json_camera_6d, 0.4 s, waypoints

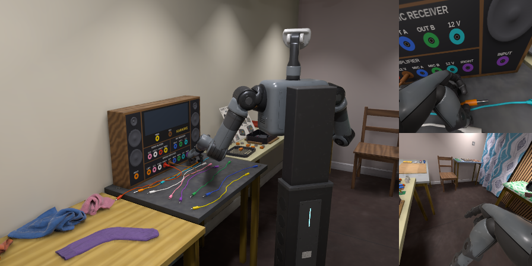R 630 -37 2072, -20 77 61, 96 4 26, 71, tips 17 -13 122, 29 105 124, 6 44 75, -13 40 67. L -20 190 2064, 23 77 60, 95 -5 -31, 10, tips 17 -28 107, 26 -65 109, 6 -44 76, -13 -40 67. Base. Camera 702, -1 -97 -25
{"right": {"position": [0.630, -0.037, 2.072], "rotation": [-0.172, -0.639, 0.750, 0.965, 0.044, 0.259], "gripper": 0.071, "thumb": [0.017, -0.013, 0.122], "index": [0.029, 0.105, 0.124], "middle": [0.006, 0.044, 0.075], "ring": [-0.013, 0.040, 0.067]}, "left": {"position": [-0.020, 0.190, 2.064], "rotation": [0.211, -0.641, 0.738, 0.949, -0.047, -0.311], "gripper": 0.010, "thumb": [0.017, -0.028, 0.107], "index": [0.026, -0.065, 0.109], "middle": [0.006, -0.044, 0.076], "ring": [-0.013, -0.040, 0.067]}, "base": [0.000, 0.000, 0.000]}

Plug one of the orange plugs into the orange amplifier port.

{"right": {"position": [0.630, -0.037, 2.072], "rotation": [-0.172, -0.639, 0.750, 0.965, 0.044, 0.259], "gripper": 0.071, "thumb": [0.017, -0.013, 0.122], "index": [0.029, 0.105, 0.123], "middle": [0.006, 0.043, 0.075], "ring": [-0.013, 0.040, 0.068]}, "left": {"position": [-0.028, 0.199, 2.074], "rotation": [0.230, -0.639, 0.733, 0.942, -0.042, -0.333], "gripper": 0.010, "thumb": [0.017, -0.028, 0.108], "index": [0.025, -0.065, 0.109], "middle": [0.006, -0.045, 0.076], "ring": [-0.013, -0.040, 0.067]}, "base": [0.000, 0.000, 0.000]}
